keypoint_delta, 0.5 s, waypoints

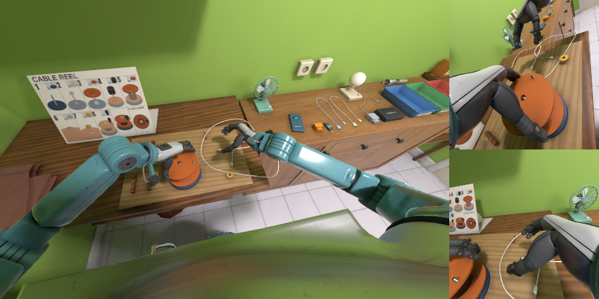R 3 459 355, -76 65 4, 5 0 100, 76, tips 15 1 124, 24 92 125, 6 92 125. L -162 488 268, 7 100 -1, -54 3 -84, 96, tips 16 24 117, 21 -117 118, 4 -115 120. Base. Camera 1414, 0 83 56, 100 0 0

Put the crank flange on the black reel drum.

Rt500500500i500500500m500500500 L498504500502500499502500499t499494502i499507503m500506501 B500500500
